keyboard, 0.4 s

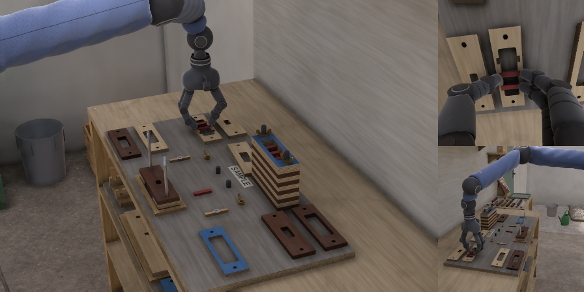R -79 973 2007, -2 100 0, -98 -2 -19, 35, tips 0 -30 177, 15 27 178, -15 27 178. Base. Camera 1025, -1 47 88, 100 3 0

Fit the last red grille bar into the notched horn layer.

> r16 s54 x1 thumb 0 1 0
